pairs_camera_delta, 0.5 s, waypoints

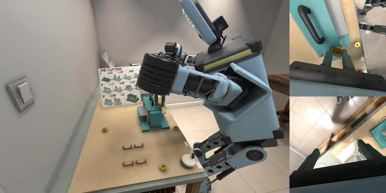R 191 -163 1055, 3 90 43, -36 41 -84, 110. L 82 44 751, 2 90 44, 91 16 -38, 25. Base. Camera 1359, -3 -90 -43

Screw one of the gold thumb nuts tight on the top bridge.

R: position x=+0 y=+0 z=+0 | L: position x=+0 y=+3 z=+1 rotation rx=+0.1 ry=+0.0 rz=+0.0 grip=-12 | base forward=+0 left=+0 turn_left=+0.0
